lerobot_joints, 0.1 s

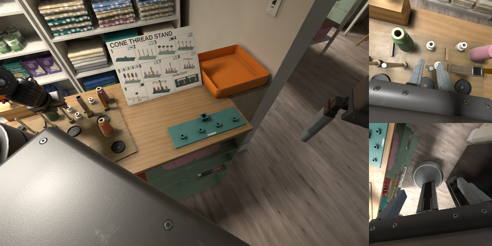R joints 131 24 -91 130 -75 39 -159, 362 -136 1269, 0 0 -100, 0 -100 0, 110. L joints 104 113 -119 107 -53 -30 -53, 273 734 974, 31 39 -87, 78 -63 0, 28. Torso joints 842. Base. Head 29 54. Camera 114 36 1528, 51 29 -81, 49 -87 0
{"right_j1.pos": 131.4, "right_j2.pos": 23.9, "right_j3.pos": -91.3, "right_j4.pos": 130.0, "right_j5.pos": -75.4, "right_j6.pos": 38.6, "right_j7.pos": -159.2, "right_grip.pos": 100, "left_j1.pos": 104.3, "left_j2.pos": 113.1, "left_j3.pos": -118.6, "left_j4.pos": 107.4, "left_j5.pos": -53.3, "left_j6.pos": -30.1, "left_j7.pos": -52.9, "left_grip.pos": 25, "t1.pos": 842.1, "forward.pos": 0.0, "left.pos": 0.0, "turn_left.pos": 0.0, "pan.pos": 29.3, "tilt.pos": 54.2}

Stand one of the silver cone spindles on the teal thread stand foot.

{"right_j1.pos": 131.4, "right_j2.pos": 24.0, "right_j3.pos": -91.3, "right_j4.pos": 130.1, "right_j5.pos": -75.3, "right_j6.pos": 38.6, "right_j7.pos": -159.2, "right_grip.pos": 100, "left_j1.pos": 104.3, "left_j2.pos": 112.7, "left_j3.pos": -123.1, "left_j4.pos": 106.3, "left_j5.pos": -48.1, "left_j6.pos": -30.4, "left_j7.pos": -54.3, "left_grip.pos": 25, "t1.pos": 842.1, "forward.pos": 0.2, "left.pos": 0.0, "turn_left.pos": 0.0, "pan.pos": 29.3, "tilt.pos": 54.2}
